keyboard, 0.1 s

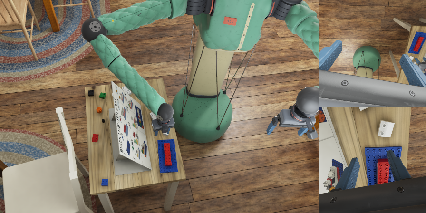R 76 1384 739, -1 100 0, 96 1 26, 53. L 518 942 519, 0 100 0, -100 0 3, 110. Base. Camera 1467, 4 84 55, 100 -5 0

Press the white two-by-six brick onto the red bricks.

R> a6 f3 w24 q2
